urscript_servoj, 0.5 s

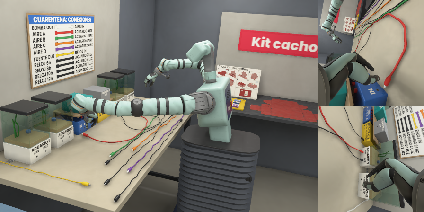R joints 97 93 -75 114 95 -58 15, 569 -300 992, 30 -30 -91, 71 71 0, 9, tips 13 24 104, 13 54 105, 6 36 62. L joints 83 48 -37 25 145 -120 -86, 663 336 884, 35 -15 -93, 39 92 0, 9, tips 13 -24 105, 13 -54 105, 5 -37 63. Torso joints 164. Base. Camera -145 1646 1501, 29 -91 -30, -94 -32 7
servoj([1.6861, 1.6202, -1.3015, 1.9947, 1.6654, -1.0202, 0.2661]) # right
rq_move(228) # right
set_thumb([0.013, 0.024, 0.104]) # right
set_index([0.013, 0.054, 0.105]) # right
set_middle([0.006, 0.036, 0.062]) # right
servoj([1.4489, 0.8413, -0.6479, 0.4318, 2.5234, -2.0860, -1.5030]) # left
rq_move(228) # left
set_thumb([0.013, -0.024, 0.105]) # left
set_index([0.013, -0.054, 0.105]) # left
set_middle([0.005, -0.037, 0.063]) # left
set_torso([0.164])
set_base([0.000, 0.000, 0.0000])

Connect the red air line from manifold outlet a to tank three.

servoj([1.6863, 1.6199, -1.3015, 1.9939, 1.6660, -1.0203, 0.2653]) # right
rq_move(227) # right
set_thumb([0.012, 0.023, 0.105]) # right
set_middle([0.005, 0.037, 0.062]) # right
servoj([1.3800, 0.8648, -0.5991, 0.7384, 2.4301, -1.9375, -1.2963]) # left
set_thumb([0.013, -0.024, 0.104]) # left
set_index([0.012, -0.055, 0.105]) # left
